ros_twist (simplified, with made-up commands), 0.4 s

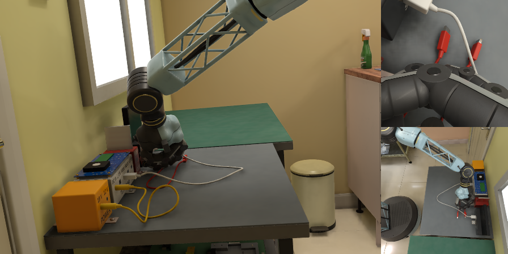R 829 -291 817, -23 -57 -79, -97 3 26, 0, tips 0 -14 165, 30 -54 60, 0 4 169, -30 -55 59. Camera 1005 783 1126, -22 -96 -20, -97 24 -10

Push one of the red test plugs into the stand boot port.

twist: {linear: {x: -0.011, y: 0.102, z: 0.000}, angular: {x: 0.00, y: 0.00, z: 0.00}}
gripper: {position: 0.000}
thumb: {thumb_x: 0.000, thumb_y: 0.000, thumb_z: 0.000}
index: {index_x: 0.000, index_y: 0.000, index_z: 0.000}
middle: {middle_x: 0.000, middle_y: 0.000, middle_z: 0.000}
ring: {ring_x: 0.000, ring_y: 0.000, ring_z: 0.000}
